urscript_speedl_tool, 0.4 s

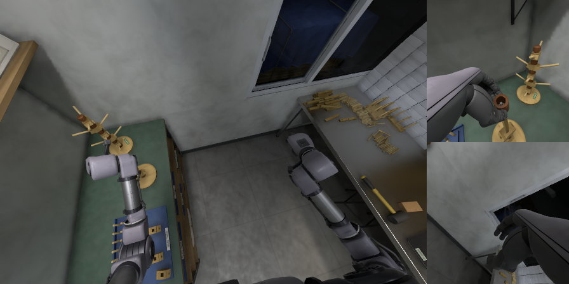R 371 614 281, 34 90 26, -27 -18 95, 43, tips 15 18 124, 23 76 125, 5 76 125, -11 40 66, -27 38 59. L -473 617 218, -6 90 44, 99 0 13, 25, tips 15 -25 124, 22 -66 125, 5 -64 125, -12 -43 56, -28 -40 51. Base. Camera 985, 0 90 44, 100 0 0

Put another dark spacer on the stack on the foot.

speedl(in_tool([0.000, 0.000, 0.000, 0.00, 0.00, 0.00]), a=5) # right
rq_move(140) # right
set_thumb([0.000, 0.000, 0.000]) # right
set_index([0.000, 0.000, 0.000]) # right
set_middle([0.000, 0.000, 0.000]) # right
set_ring([0.000, 0.000, 0.000]) # right
set_little([0.000, 0.000, 0.000]) # right
speedl(in_tool([-0.020, 0.000, 0.040, 0.00, 0.00, 0.00]), a=5) # left
rq_move(227) # left
set_thumb([0.000, 0.000, 0.000]) # left
set_index([0.000, 0.000, 0.000]) # left
set_middle([0.000, 0.000, 0.000]) # left
set_ring([0.000, 0.000, 0.000]) # left
set_little([0.000, 0.000, 0.000]) # left
set_base([0.000, 0.000, 0.000])
